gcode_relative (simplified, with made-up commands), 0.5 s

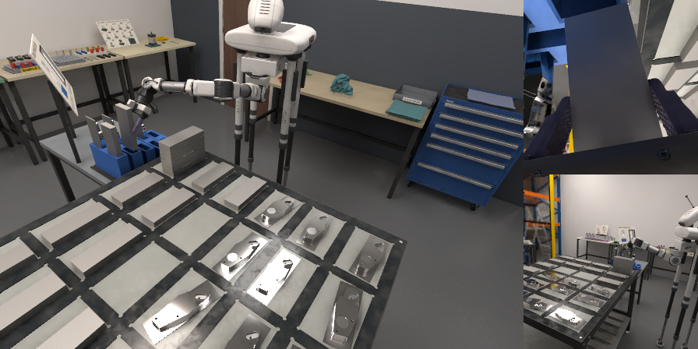R 770 -450 177, 68 -19 -71, 20 98 -6, 75. Base. Camera 1751 503 820, -78 -23 -58, -32 94 6

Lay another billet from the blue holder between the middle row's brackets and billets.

G91 G1 X34.4 Y73.3 Z16.7 A-13.0 B5.2 C13.5 S64.9
